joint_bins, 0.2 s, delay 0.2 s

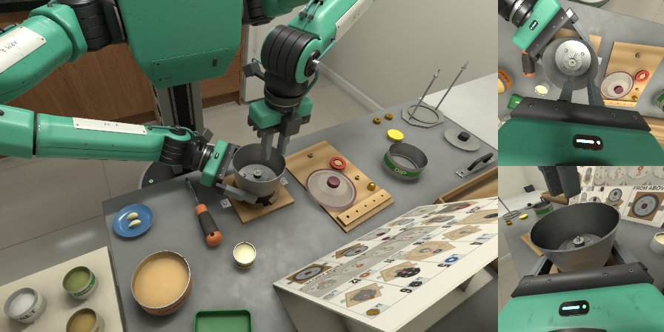R joints 93 38 -121 124 -24 -38 -67, 558 2 51, 63 74 -26, 76 -65 -1, 105. L joints 120 17 -115 94 118 -74 67, 572 27 147, 0 0 -100, -1 100 0, 27. Torso joints 541. Base. Camera 906 -230 550, -58 35 -74, 46 89 6

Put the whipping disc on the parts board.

128 128 128 128 128 128 128 222 123 126 126 129 123 133 132 62 128 128 128 128
